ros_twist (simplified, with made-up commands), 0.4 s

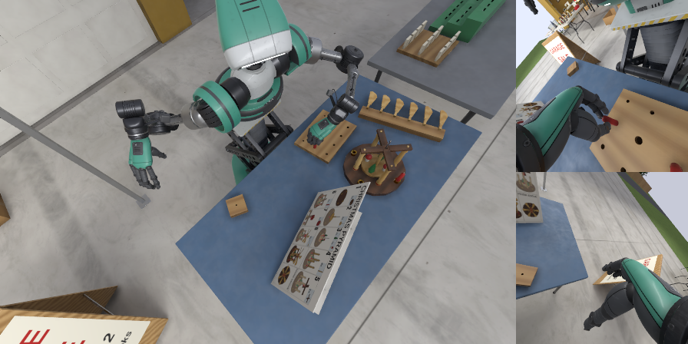R 111 -508 1075, 0 0 -100, 67 -74 0, 96, tips 15 -12 123, 21 106 124, 4 106 125, -13 107 122, -28 104 102. L 348 70 841, -1 -1 -100, 43 90 -1, 14, tips 15 -32 124, 23 -61 125, 7 -59 126, -10 -40 66, -21 -39 60. Base. Camera 686 -471 1744, -41 24 -88, 70 70 -13

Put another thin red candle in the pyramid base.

right_twist: {linear: {x: 0.000, y: 0.000, z: 0.000}, angular: {x: 0.00, y: 0.00, z: 0.00}}
right_gripper: {position: 0.096}
right_thumb: {thumb_x: 0.000, thumb_y: 0.000, thumb_z: 0.000}
right_index: {index_x: 0.000, index_y: 0.000, index_z: 0.000}
right_middle: {middle_x: 0.000, middle_y: 0.000, middle_z: 0.000}
right_ring: {ring_x: 0.000, ring_y: 0.000, ring_z: 0.000}
right_little: {little_x: 0.000, little_y: 0.000, little_z: 0.000}
left_twist: {linear: {x: 0.000, y: 0.000, z: -0.018}, angular: {x: 0.00, y: 0.00, z: 0.00}}
left_gripper: {position: 0.000}
left_thumb: {thumb_x: 0.000, thumb_y: -0.005, thumb_z: -0.002}
left_index: {index_x: 0.000, index_y: 0.004, index_z: -0.002}
left_middle: {middle_x: 0.000, middle_y: 0.006, middle_z: -0.003}
left_ring: {ring_x: 0.000, ring_y: 0.000, ring_z: 0.000}
left_little: {little_x: 0.000, little_y: 0.000, little_z: 0.000}
cmd_vel: {linear: {x: 0.000, y: 0.000}, angular: {z: 0.000}}
